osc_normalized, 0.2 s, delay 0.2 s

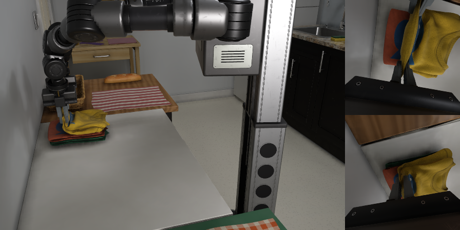R 659 -59 98, -4 15 -99, -96 -28 0, 8. L 624 66 99, 4 -15 -99, -96 -27 0, 8. Base. Camera 224 1140 574, 1 -92 -40, -100 0 -2

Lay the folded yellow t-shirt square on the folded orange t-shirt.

[0.007, 0.004, -0.008, 0.000, -0.007, 0.000, 0.90, 0.006, 0.002, -0.009, 0.000, -0.005, 0.000, 0.93, 0.000, 0.000, 0.000]
